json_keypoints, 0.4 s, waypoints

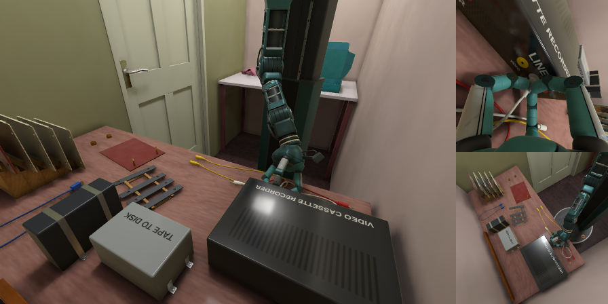R 393 262 45, 83 21 -52, 46 -79 41, 7, tips 0 -14 136, 6 3 131, -12 7 135. Base. Camera 792 462 438, -62 -59 -52, -70 72 1
{"arm": {"points": [293.6, 237.2, 108.2, 386.6, 272.6, 40.0, 398.8, 251.4, 50.8], "thumb": [0.0, -14.2, 135.8], "index": [5.5, 3.2, 131.2], "middle": [-12.4, 7.1, 135.5]}, "base": [0.0, 0.0, 0.000]}

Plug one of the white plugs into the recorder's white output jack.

{"arm": {"points": [292.6, 236.9, 108.8, 384.1, 274.2, 38.9, 398.6, 249.3, 51.7], "thumb": [0.0, -17.0, 135.8], "index": [7.9, 4.1, 131.2], "middle": [-14.8, 8.4, 135.6]}, "base": [0.4, 0.0, 0.001]}
